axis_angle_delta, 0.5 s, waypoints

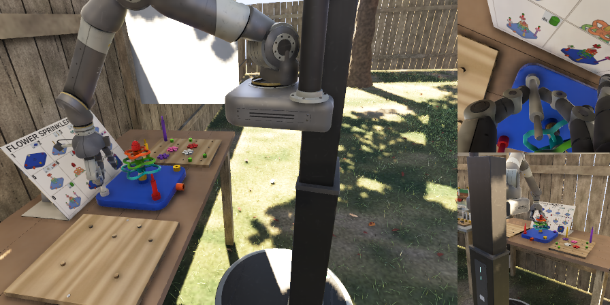R 620 211 88, 3 -5 -100, 49 -87 6, 10, tips 0 -17 175, 30 108 170, 0 16 177, -30 95 176. Base. Camera -104 833 559, 32 -84 -43, -94 -33 -5

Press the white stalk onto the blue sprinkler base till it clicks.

position: 0.0 0.0 0.1; rotation: -0.02 0.99 0.12 0.4; gripper: 1.3; thumb: 0.0 -0.3 0.0; index: 0.0 0.1 0.0; middle: 0.0 0.2 0.0; ring: 0.0 0.0 0.0
base: 0.0 0.0 0.0
